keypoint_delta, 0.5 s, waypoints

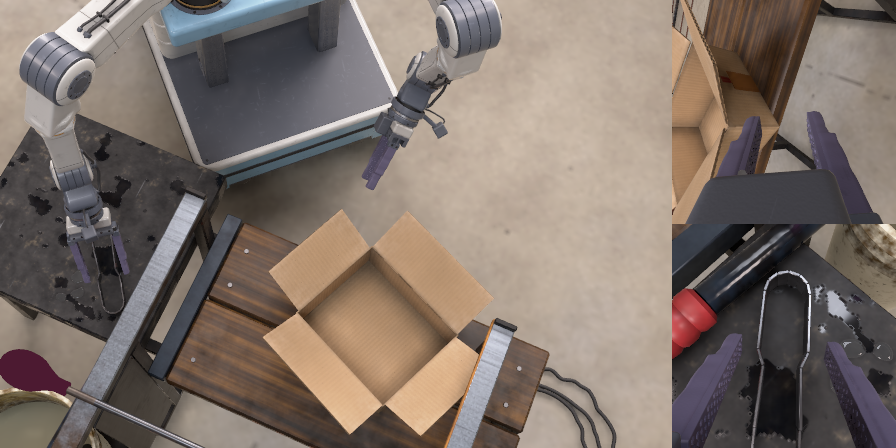R -377 1756 503, 14 82 -55, -97 0 -25, 66. L 147 1701 690, -41 63 -66, -11 68 72, 36. Camera 1802, 4 94 33, 100 -5 0

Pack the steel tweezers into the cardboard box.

R504529485496498498505498498 L500501501500498498500498499
